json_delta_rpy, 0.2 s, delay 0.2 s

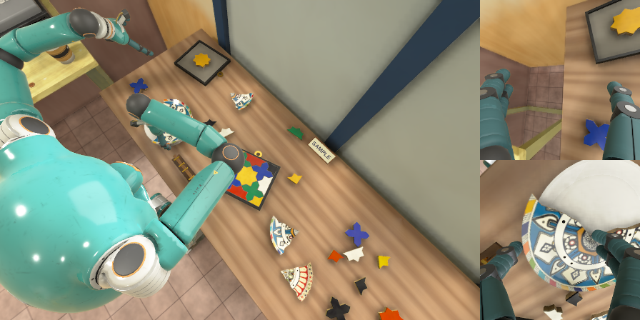R 350 118 864, 8 9 -99, 64 76 12, 97, tips 0 -60 145, 12 50 146, -12 59 146. L 542 433 993, 61 24 -76, -13 -91 -40, 126, tips 0 75 145, 12 -74 147, -12 -74 147. Base. Camera 263 -365 1636, 23 23 -94, 66 -75 -3

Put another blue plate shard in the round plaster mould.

{"right": {"position": {"x": -12.0, "y": -14.4, "z": 0.7}, "rotation": {"roll": -3.6, "pitch": 3.1, "yaw": -0.1}}}
